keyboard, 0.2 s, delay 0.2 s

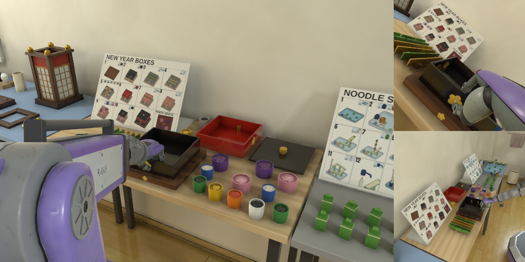R -151 566 881, 8 95 31, 27 -32 91, 2, tips 14 39 121, 20 60 122, 4 53 122, -12 54 119, -28 55 107. Base. Camera 619, 0 45 89, 100 0 0

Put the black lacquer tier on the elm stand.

> w1 x2
